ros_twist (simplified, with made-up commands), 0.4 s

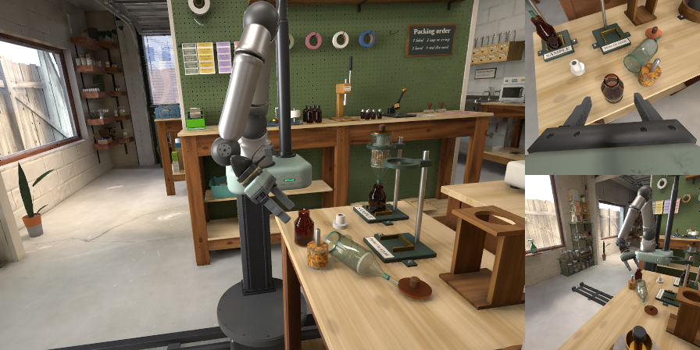R 451 37 90, 24 65 -72, 94 -35 0, 78. Base. Camera 1150 -116 394, -95 13 -27, 14 99 -5

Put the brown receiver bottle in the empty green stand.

twist: {linear: {x: 0.009, y: 0.020, z: -0.026}, angular: {x: 0.00, y: 0.00, z: 0.00}}
gripper: {position: 0.078}
cmd_vel: {linear: {x: 0.000, y: 0.000}, angular: {z: 0.000}}
